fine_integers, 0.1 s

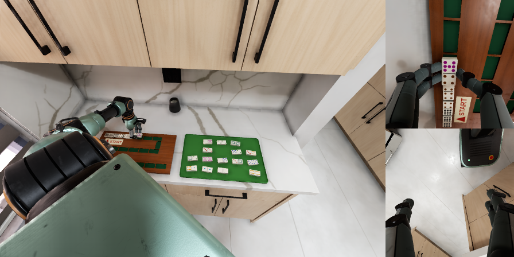R 228 -271 119, 0 -10 -99, 5 99 -10, 126, tips 0 -75 146, 12 74 147, -12 74 147. L 336 674 51, 0 0 -100, -82 -58 0, 23, tips 0 19 145, 12 -21 146, -12 -21 147. Base. Head 40 50. Camera 110 52 783, 49 42 -76, 64 -77 0
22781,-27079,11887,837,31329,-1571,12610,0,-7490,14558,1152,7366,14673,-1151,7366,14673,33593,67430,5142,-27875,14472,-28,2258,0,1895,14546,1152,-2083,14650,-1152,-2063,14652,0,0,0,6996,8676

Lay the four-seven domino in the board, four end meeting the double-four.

22786,-27073,11888,837,31337,-1580,12610,0,-7487,14559,1152,7360,14675,-1151,7360,14675,33569,67300,4226,-27882,14470,-29,785,0,1083,14255,1151,-1399,14475,-1151,-1379,14475,-3,6,1,6971,8684
